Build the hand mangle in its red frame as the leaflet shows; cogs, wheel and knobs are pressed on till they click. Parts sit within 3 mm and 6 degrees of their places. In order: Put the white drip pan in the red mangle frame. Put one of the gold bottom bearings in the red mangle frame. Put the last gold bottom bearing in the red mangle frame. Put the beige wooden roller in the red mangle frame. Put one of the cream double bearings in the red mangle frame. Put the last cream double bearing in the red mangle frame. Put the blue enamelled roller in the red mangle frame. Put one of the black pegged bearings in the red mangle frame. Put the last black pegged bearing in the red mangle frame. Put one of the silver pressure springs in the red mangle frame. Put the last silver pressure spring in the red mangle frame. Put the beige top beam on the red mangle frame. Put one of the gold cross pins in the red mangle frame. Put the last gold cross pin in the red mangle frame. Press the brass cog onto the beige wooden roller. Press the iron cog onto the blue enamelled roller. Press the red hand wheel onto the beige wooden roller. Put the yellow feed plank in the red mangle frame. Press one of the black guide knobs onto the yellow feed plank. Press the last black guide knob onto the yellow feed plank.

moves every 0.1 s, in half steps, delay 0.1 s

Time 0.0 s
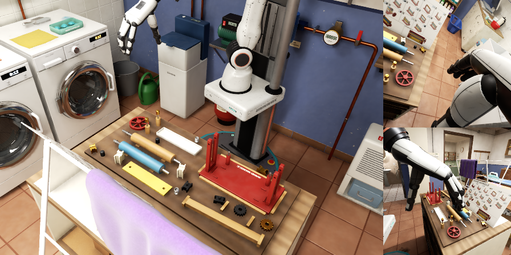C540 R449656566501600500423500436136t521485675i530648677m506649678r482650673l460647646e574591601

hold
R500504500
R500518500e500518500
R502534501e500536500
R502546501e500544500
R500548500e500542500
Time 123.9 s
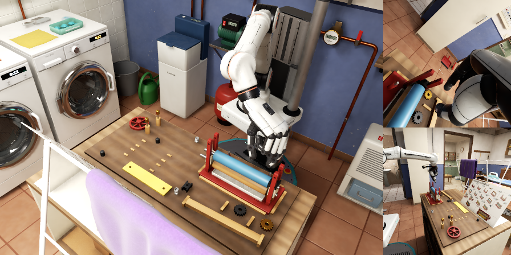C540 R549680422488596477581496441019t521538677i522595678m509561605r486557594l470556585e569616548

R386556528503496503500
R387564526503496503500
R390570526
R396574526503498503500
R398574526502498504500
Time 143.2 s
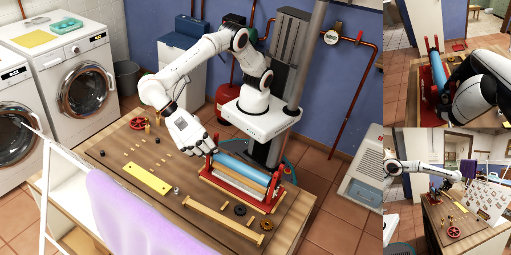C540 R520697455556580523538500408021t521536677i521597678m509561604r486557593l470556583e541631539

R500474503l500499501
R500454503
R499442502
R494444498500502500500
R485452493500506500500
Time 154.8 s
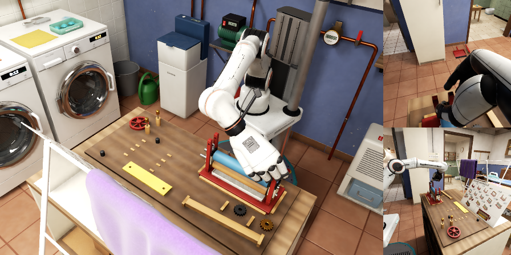C540 R567682416553582521534502406021t521537676i521596678m509561605r486557594l470556584e560630527

R455462488494530519500
R443482483493540526500
R437506478495544530500
R436526476497544531500
R434544475499544531500
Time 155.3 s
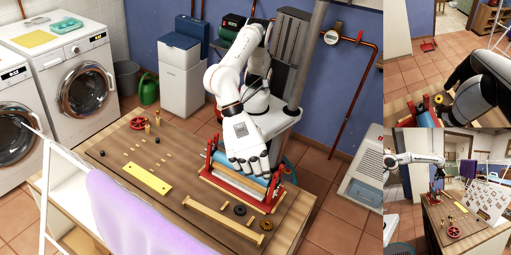C540 R551681409537593503500503400021t521537676i521596678m509561605r486557594l470556584e564623536

R434558475501546533500
R439572473502544534500
R440582474504544532500
R444590476506540529500
R450592475506534527500
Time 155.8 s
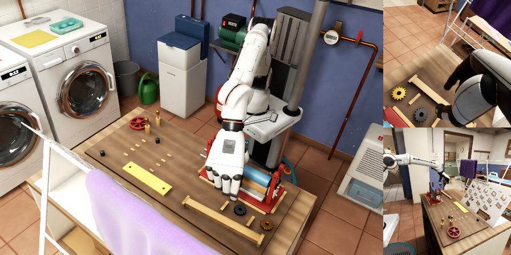C540 R532701402511599498459503409021t521537676i521596678m509561605r486557594l470556584e567624533

R463576481506526521500
R475556489505518515500
R488530495502510510500
hold
hold
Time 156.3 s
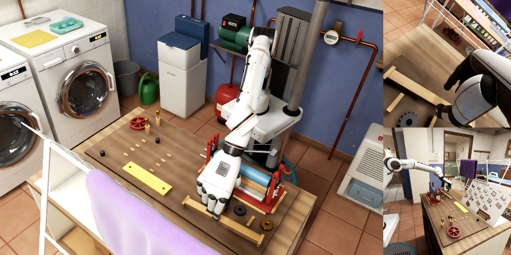C540 R526714398501600501446501416021t521537676i521596678m509561605r486557594l470556584e568629526

hold
hold
hold
R502510504t501500500i500499500
R503522503t501506499i501493499m500500498r500501498l500500499
R502530501t500501500i500498500m500501500r500501500l501500500
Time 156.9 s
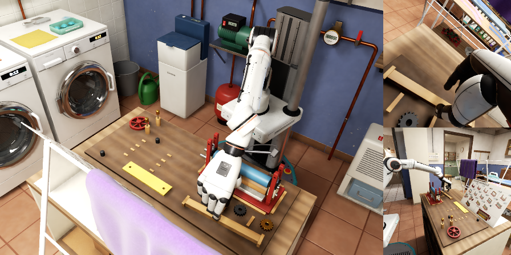C540 R526716399500600501446501416020t521537676i522596678m509561605r486557594l470556584e568629526

R500526500497500500500t501506499i501493498m500500498r500500498l501500498
R502524501t500498501i499502501m500500502r500500501l500500501
R502522501i499503501
R500522503
R500518503
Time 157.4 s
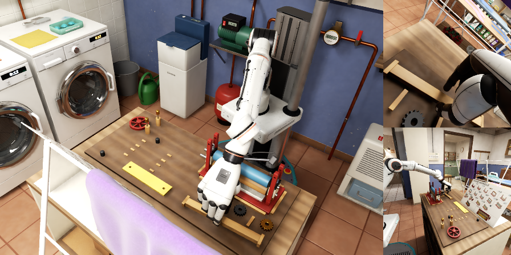C540 R526724398500600500446500416018t521539676i522594678m509561605r486557594l469556585e567630524

R500510503
hold
hold
Rt500505500i500494500
hold
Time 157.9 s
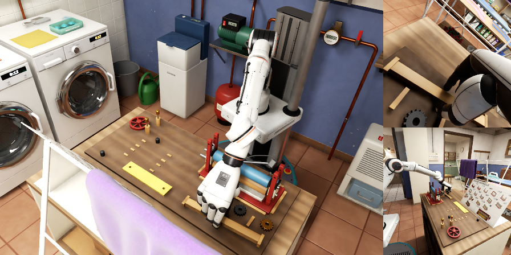C540 R526725398500600500446500416017t521539677i521594678m509561606r486557594l469556585e567630524

Rt500505500i501493500
Rt500499500
Rt500504499i501493498m499500499r500500499l501500499
Rt501512497i502487496m500500496r500500496l501500496
Rt501518495i502482494m500499495r500500496
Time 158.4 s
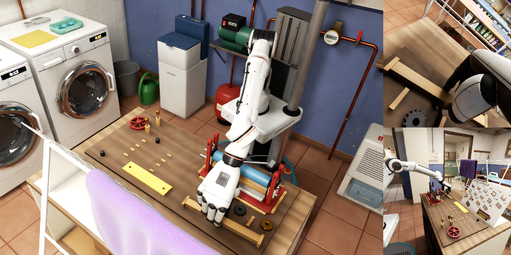C540 R526726398500600500446500416009t522544676i522587678m509562604r486557592l470556583e567630524

Rm500500495r500500496l501501496
Rm500500495r500500496l501501496
Ri503483495m500500495r500501496
Rm500500496r500501496l500501497
Rm500500496r500501496l500501497
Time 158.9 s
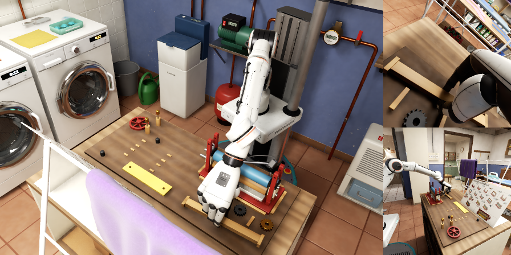C540 R526726398500600500446500416007t522546676i522587678m509562596r486558585l470557577e567630524

Rm500500496r500501496l500501497
R502486504m500500496r499501496l500501497
R502460507m500501496r499501497
R507424514500502500500
R512398526m500502498r500502499l500501499
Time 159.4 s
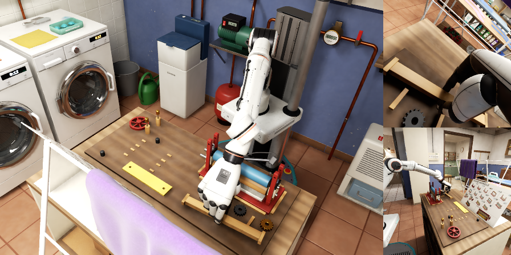C540 R527718399500600500446500416008t521545676i522586678m509563590r486559580l469559573e568628527

R518388540500502500500
R522386548500502500500
R528388556502502501500
R532394564503504500500
R537404577503506500500
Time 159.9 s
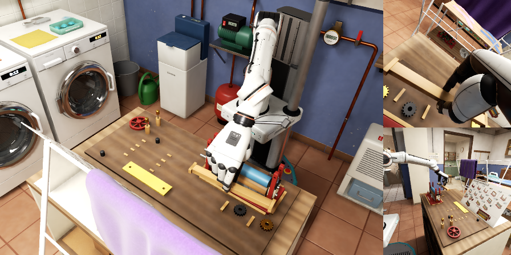C540 R533689412499600499443499418009t521545676i523586678m509564589r486560580l469560572e574617543

R543416588501506498500
R545436589501504498500
R540464582504504498500
R532494567504504498500
R522516545
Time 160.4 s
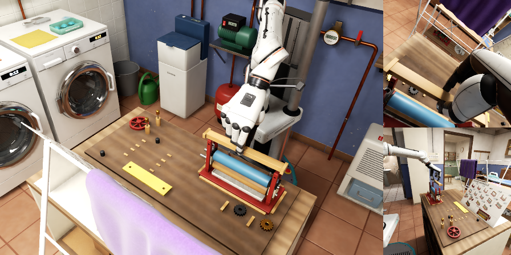C540 R544676433500600499440499420009t521545676i523586678m509564589r486560580l469560572e580610565

R512520526504502498500
R504510511
hold
hold
hold
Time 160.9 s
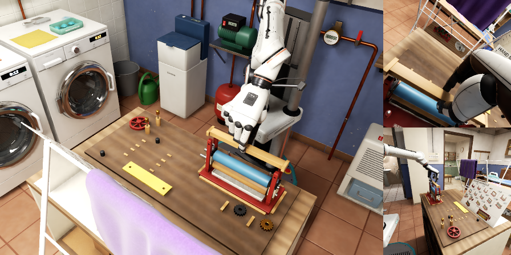C540 R545679436500600500439500421009t521545676i523586678m509564589r486560580l469560572e581610567

hold
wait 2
R499502504497502503500t502516496
R500508503493504505500
R500520503
R500534503
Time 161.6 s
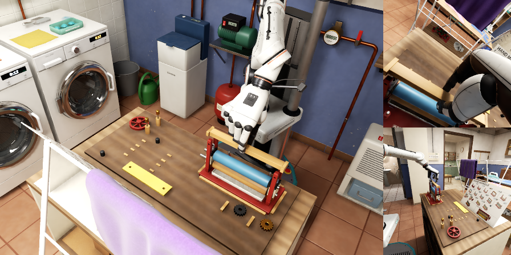C540 R545681436498600498438497422009t521545676i523586678m509564589r486560580l469560572e581610569

R500536503
R500528503
R500520503499500502500
R499518504
R500516503
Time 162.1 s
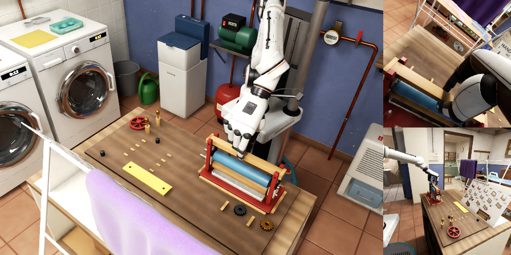C540 R545689436498600498438497422008t521545676i522587678m509564589r486560580l469560572e581610568

R500514503
R500508503
hold
hold
Rt502512497i501487496
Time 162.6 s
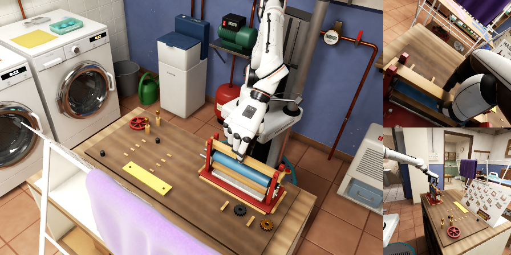C540 R545692436498600497438497422009t521546676i522587678m509564589r486560580l469560572e581610568

Rt501504499i501496499
Rt500499500i500501500
Rt500499500i500501500
Rt500498500i500501500
R499498502t500498500i500502500
Rt500494500i499506500m500499502r500499502l500499502
Rt500494500i499507500m500500503r500496504l500500504
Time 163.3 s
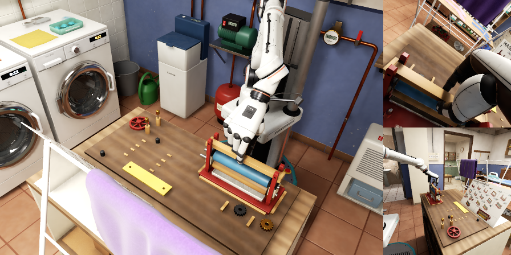C540 R545692436498600498438497422013t521542676i522590678m509564589r486560580l469560572e581610567

Rm500498509r500498508l500498505
Ri500501500m500499506r500499506l502497508
Rm499499509r500500504l502497505
Rm499500507r500500503l501498504
Rm499500507r500500503l500500503
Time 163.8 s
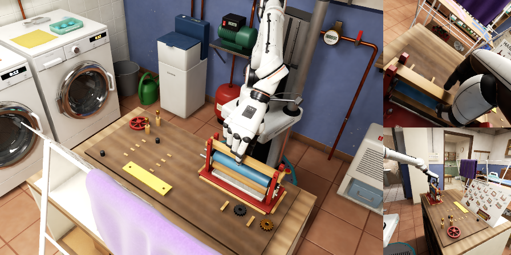C540 R545692436498600497438497422020t521537676i522596678m509562600r486557589l470556581e581610567

Rr500500503l500500503
R500494503m500500502r500500503
R499474504
R493454508
R479444519503504503500r500500501
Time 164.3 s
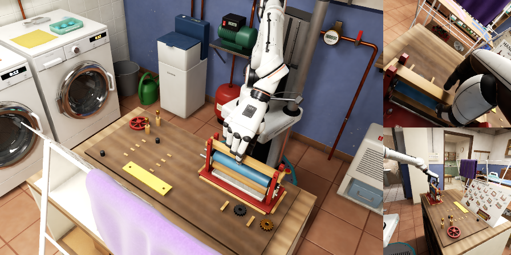C540 R545688436498600497438496422020t521537676i522596678m509561605r486557593l470556585e581610569

R461448533508508507500
R438460550512510513500
R420472565515512516500
R408484576517516517500
R403494578520516517500
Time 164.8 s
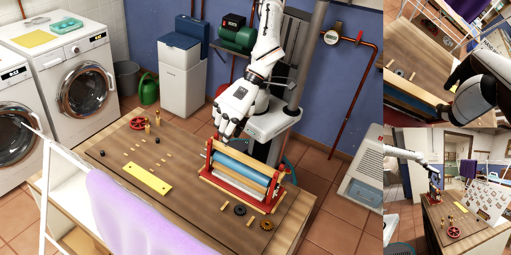C540 R529678449489599507431497428020t521537676i522596678m509561605r486557594l470556585e582609573

R405504576521516518500
R405508576521516518500
R406512575522516517500
R405518576522518517500
R405524576522518517500
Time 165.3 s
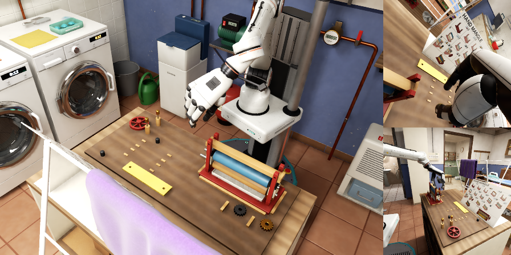C540 R503679470477594527421499438020t521537676i522596678m509561605r486557594l470556585e580609573

R406526575522516514500
R405530573522516514500
R406534572522516514500
R407542573522516514500
R410546570522514514500
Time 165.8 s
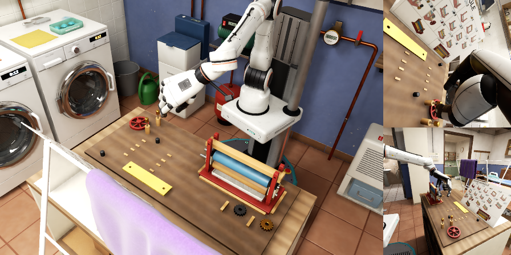C540 R478687491473584548413500451020t521537676i522596678m509561605r486557594l470556585e575610566

R415548567522512511500
R421550561521512510500
R437542548516510509500
R454536537512506508500
R477518520506502505500
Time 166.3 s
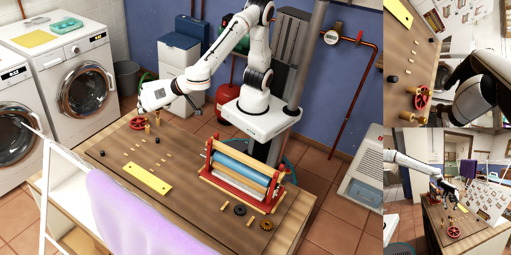C540 R458698508474573564408501462020t521537676i522596678m509561605r486557594l470556585e565614558

R493506508
hold
R502500501502500501500
hold
hold
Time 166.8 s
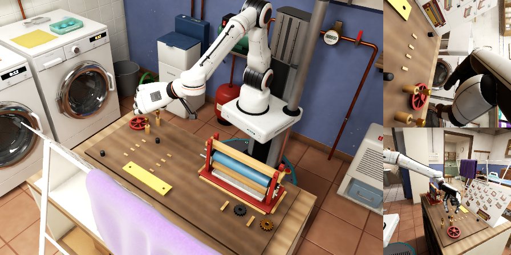C540 R456700509474571566407500462020t521537676i522596678m509561605r486557594l470556585e565614557

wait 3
R503500503
hold
R502498501
hold
hold
R500518500t500501500i499498499
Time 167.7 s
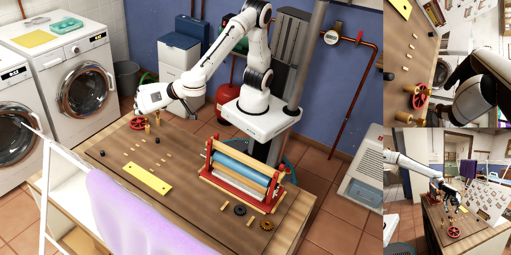C540 R456700509473571566407500462020t521537676i522596678m509561605r486557594l470556585e565614557

R498536499499498502500t500505499i500493498m500500499r500500499l501500499
R498540499t500502500i499497500m500501500r499500500l501500500
R500530500t500503500i500498500
R502528501t501508498i501492498m500500497r500501497l500500497
R502526501t500501500i500498500m500500501r501500500l500499500
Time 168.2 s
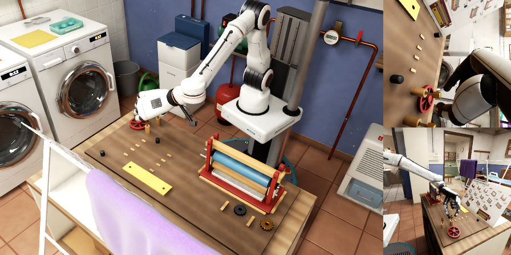C540 R456708508473571565408500462015t521541676i522592678m509562605r485557593l470556585e563615555

R500516503t500497501i500503501r500500501l500500501
R500504503i499505501
hold
hold
Rt500504500i500498500
Rt500506500i500493500
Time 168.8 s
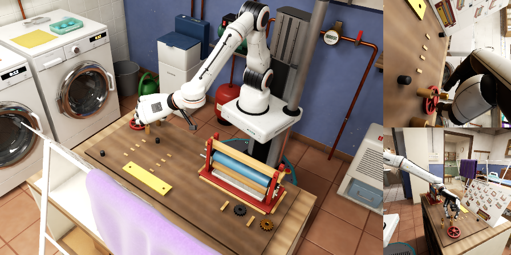C540 R456711508472571565408500461016t521540677i522593678m509562606r486557594l470556585e562616554

Rt500506500i501491500m499500500
Rt500505500i501496500
Rt500504500i501497500
Rt500503499i500497499m500500499r500500499l501500499
Rt499501500i499499500m501500500r501500500l501500500
